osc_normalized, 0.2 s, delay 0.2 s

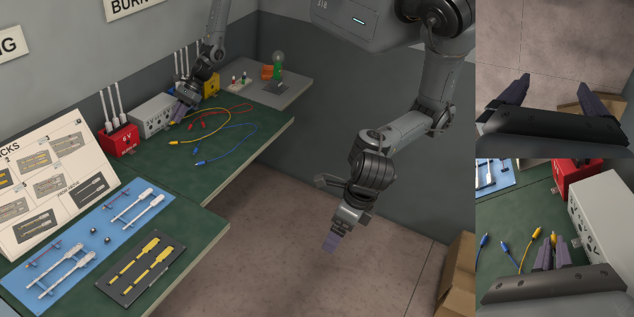R 357 -503 866, 66 19 -73, 29 -96 0, 12. L 261 298 987, 9 -13 -99, -89 -46 -2, 94. Base. Camera 778 722 1719, -38 -67 -63, -88 48 2

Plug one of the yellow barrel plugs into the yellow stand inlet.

[-0.189, -0.072, 0.004, 0.003, -0.003, -0.223, 0.99, 0.000, 0.000, 0.000, 0.000, 0.000, 0.000, -1.00, 0.000, 0.000, 0.000]
